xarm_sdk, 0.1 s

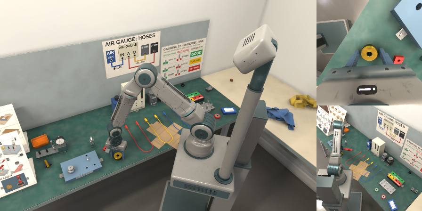R 509 75 818, 0 -1 -100, 100 1 0, 62. Base. Camera 102 859 1908, 17 -76 -63, -97 -24 3
arm.set_servo_cartesian([509.4, 75.0, 818.1, -179.8, 0.4, 90.3])
arm.set_gripper_position(480)
base.move(0.0, 0.0, 0.0)

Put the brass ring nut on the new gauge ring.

arm.set_gripper_position(294)
base.move(0.1, 0.0, 0.0)
